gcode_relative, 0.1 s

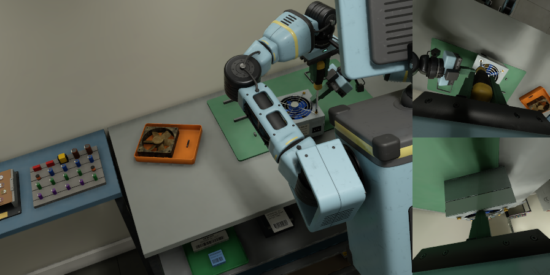R 553 22 113, 2 81 -59, -100 2 0, 0. L 494 41 269, -1 -1 -100, -18 98 -1, 31. Base. Camera -572 575 1235, 69 -10 -71, -26 -96 -13

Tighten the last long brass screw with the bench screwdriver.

T2 G91 G1 X0.5 Y1.1 Z0.0 A-0.1 B-0.1 C-11.6 S0.0
